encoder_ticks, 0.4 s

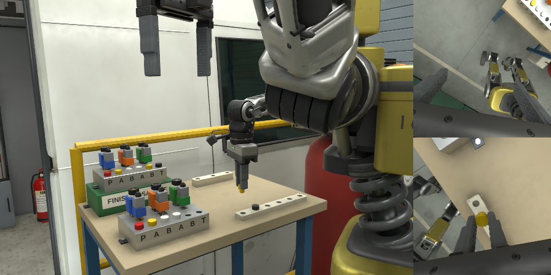R joints 82 50 -96 124 -101 84 25, 344 -165 101, 0 0 -100, 78 -63 0, 20. L joints 16 129 28 126 -33 97 -136, 225 257 412, 0 0 -100, 0 -100 0, 110. Torso joints 445. Base. Camera -66 637 391, 54 -82 -17, -84 -55 -2
2979,2613,959,3464,898,2999,2330,20,2228,3515,2362,3484,1675,3148,505,110,445,0,0,2048

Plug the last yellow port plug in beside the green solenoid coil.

2976,2347,984,3237,920,3013,2360,0,2228,3513,2361,3486,1674,3147,506,110,446,0,0,2048
